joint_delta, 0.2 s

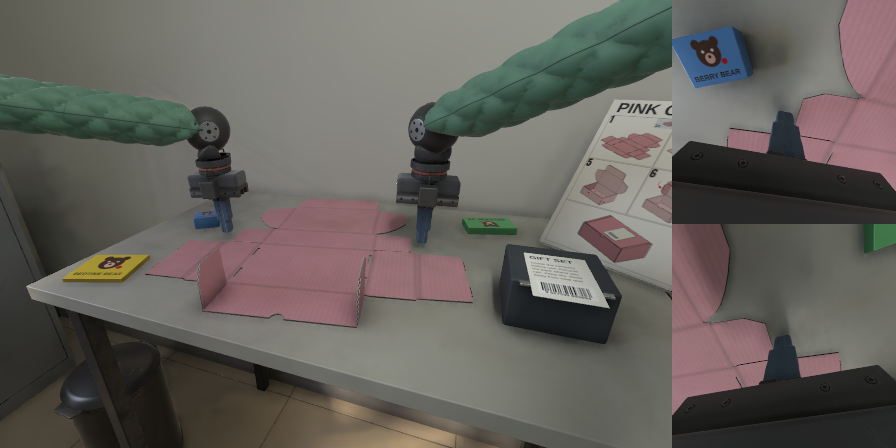R joints 96 34 -118 86 98 -64 43, 875 -193 25, 0 4 -100, 8 -100 -4, 0. L joints 83 43 -97 92 85 -76 55, 839 226 24, 0 -4 -100, 8 -100 4, 0. Torso joints 658. Base. Camera 225 -213 321, 88 27 -39, 28 -96 -3

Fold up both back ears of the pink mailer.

R500500500501499500501501 B500500500
